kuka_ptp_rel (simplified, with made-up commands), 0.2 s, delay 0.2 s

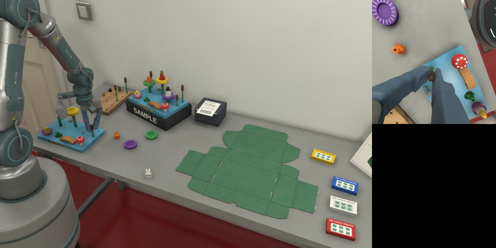R joints -4 21 132 1 28 -44, 416 27 62, -1 1 -100, -72 69 1, 10. Torso joints 134. Base. Camera -438 -874 901, 73 37 -57, 45 -89 -1

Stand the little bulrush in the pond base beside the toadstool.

PTP_REL {A1 -0.16, A2 0.10, A3 -0.02, A4 0.00, A5 -0.08, A6 0.16}
GRIP(21.6)
